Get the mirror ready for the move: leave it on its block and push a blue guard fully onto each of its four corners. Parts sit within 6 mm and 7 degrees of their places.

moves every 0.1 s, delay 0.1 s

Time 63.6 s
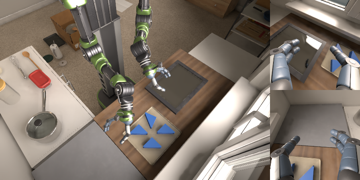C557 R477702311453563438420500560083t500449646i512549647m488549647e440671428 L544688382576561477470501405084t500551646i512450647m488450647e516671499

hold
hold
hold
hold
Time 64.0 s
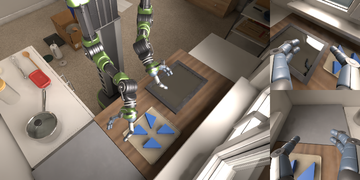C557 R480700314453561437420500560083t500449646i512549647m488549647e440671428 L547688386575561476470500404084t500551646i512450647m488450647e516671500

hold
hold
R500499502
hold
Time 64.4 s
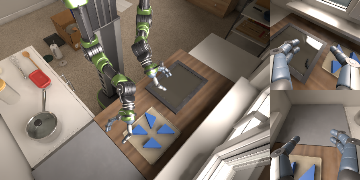C557 R479701312453562438420500560083t500449646i512549647m488549647e440671427 L545688384576561477470501405084t500551646i512450647m488450647e515671499

hold
hold
hold
hold
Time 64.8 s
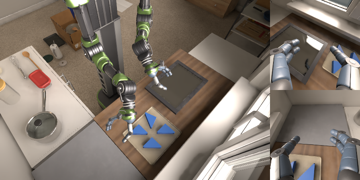C557 R479700313453562437420500560083t500449646i512549647m488549647e440671428 L546688385575561477470500405084t500551646i512450647m488450647e515671499

R499501501 L499500501
R500504501e500505500 L500505501e500505500
R500512502e500513500 L500512502e500513500
R500521502e500521499 L500522502e500521500
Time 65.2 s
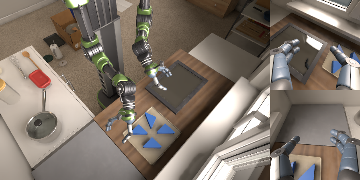C557 R479701312453562437420500560083t500449646i512549647m488549647e440672428 L546689384576561477470500405084t500551646i512450647m488450647e515671499

R500530501e500526500 L500530502e500526501
R500532501e500528500 L500533501e500528501
R500531501e500529500 L500531501e500529500
R500529501e500529500 L500530501e500529500
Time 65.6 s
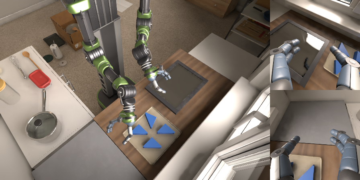C557 R479710312453562437420500560083t500449646i512549647m488549647e440678428 L546698385576561477470500405084t500551646i512450647m488450647e515678499

R500529501e500529500 L500529501e500529500
R500528501e500529499 L499528501e500529500
R500528501e500529499 L499528501e500529499
R500526501e500529499 L499526501e500529499
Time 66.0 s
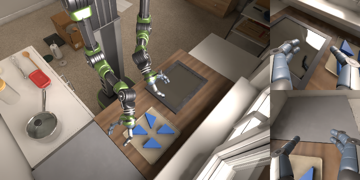C557 R479718312453562437420500560083t500449646i512549647m488549647e440687428 L546706385576561477470500405084t500551646i512450647m488450647e515687499

R500521501e500529499 L500522501e500529498
R500513501e500521499 Le500521498
hold
hold
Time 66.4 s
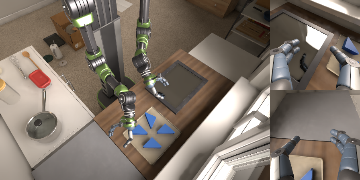C557 R479726312453562437420500560083t500449646i512549647m488549647e440696428 L546713384576561477470500405084t500551646i512450647m488450647e515696499

hold
R499500502
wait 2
R489495491 L499497499498506501500
R477489479 L497493496496512502500
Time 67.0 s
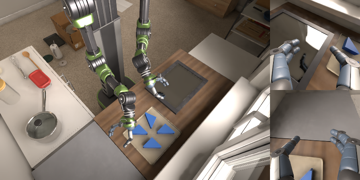C557 R479726312453562437420500560083t500449646i512549647m488549647e440697428 L546713384575561477470500405084t500551646i512450647m488450647e515697499

R464483467 L495491492493519502500
R457480461 L494491488491522502500
R453479458 L493494484489523501500
R453479458 L492497482486523501500
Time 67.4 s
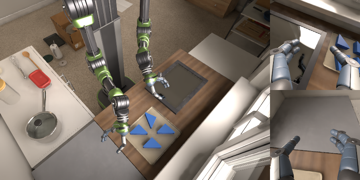C557 R471723304453562438420500560083t500449646i512549647m488549647e441697425 L545712382570561462456495410084t500551646i512450647m488450647e516697503

R457481462 L491500480484521501500
R463483467 L490502479481519502500
R471486475 L490503478480514502500
R479489482 L490505479479510502500
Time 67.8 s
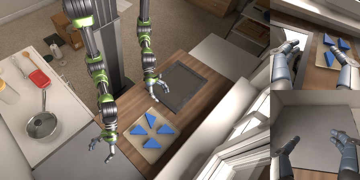C557 R456716290453562437420500560083t500449646i512549647m488549647e441696418 L541711374555553436435480427084t500551646i512450647m488450647e516697508

R487493490 L491505480480505502500
L492506482483501502500
R497498499 L492506483485497502500
L492506484488495502500
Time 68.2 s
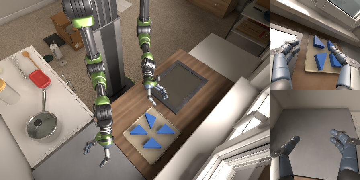C557 R452714287453562437420500560083t500449646i512549647m488549647e441695414 L538713367550539423431464437084t500551646i512450647m488450647e516697508

L492505483490493502500
L492506484493491502500
L492507484495489502500
L491507484498488502500
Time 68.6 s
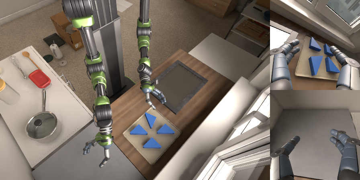C557 R452714286453562437420500560083t500449646i512549647m488549647e441695414 L536715361555532423437456436084t500551646i512450647m488450647e516697502

L491508483502486502500
L491509483505485502500
L491509481510483502500
L490511480514483502500
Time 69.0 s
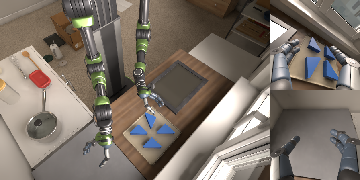C557 R452714286453562437420500560083t500449646i512549647m488549647e441695414 L534717356565534432448455427084t500551646i512450647m488450647e515696493

L490511479519484502500
L490512480522486503500
L490512482524489503500
L491512484525491503500
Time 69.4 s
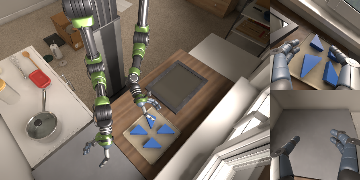C557 R452714286453562437420500560083t500449646i512549647m488549647e441695414 L531721349575546452462469412084t500551646i512450647m488450647e511692479

L492511487524494503500
L494509490522496503500
L496507493518498502500
L498505496513499502500
